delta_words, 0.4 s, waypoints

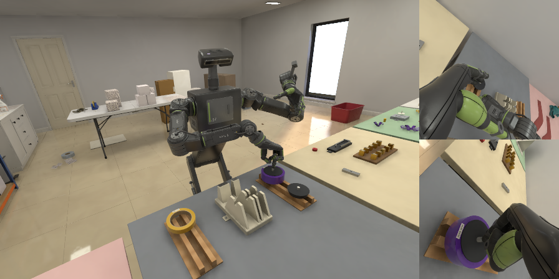R 255 487 781, 13 94 -31, 93 -1 36, 0, tips 21 44 81, 18 46 123, 6 43 75, -10 40 66, -23 39 59. L 334 231 890, -70 28 -66, -71 -39 59, 96, tips 15 12 123, 21 -106 124, 4 -106 125, -13 -107 122, -28 -104 102. Base. Camera 580, -3 39 92, 100 7 0

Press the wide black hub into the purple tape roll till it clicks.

R left 4 down 24 near 2 tipleft 1t500500500i499504502m500500500r500500501l500500500 L right 0 tipaway 0 B500500500
